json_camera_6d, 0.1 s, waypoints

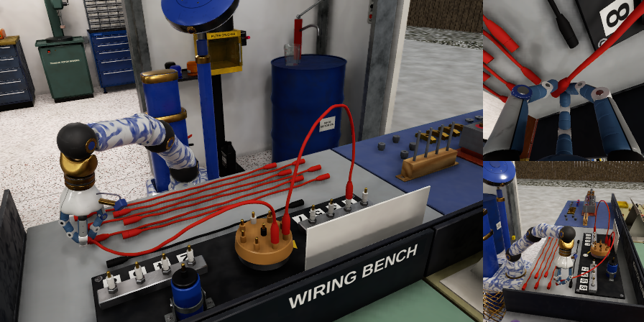R -368 179 844, -15 88 46, -60 29 -75, 11, tips 0 -18 147, 9 8 144, -8 8 145. Base. Camera 592, -4 -89 -45
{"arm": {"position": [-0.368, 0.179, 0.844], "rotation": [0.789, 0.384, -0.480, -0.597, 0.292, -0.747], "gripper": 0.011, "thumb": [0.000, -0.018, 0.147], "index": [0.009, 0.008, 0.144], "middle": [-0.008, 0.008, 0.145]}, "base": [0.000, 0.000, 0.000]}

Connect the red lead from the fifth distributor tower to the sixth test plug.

{"arm": {"position": [-0.352, 0.148, 0.818], "rotation": [0.755, 0.206, -0.623, -0.656, 0.238, -0.716], "gripper": 0.008, "thumb": [0.000, 0.010, 0.130], "index": [-0.002, -0.013, 0.132], "middle": [0.000, -0.011, 0.134]}, "base": [0.000, 0.000, 0.000]}
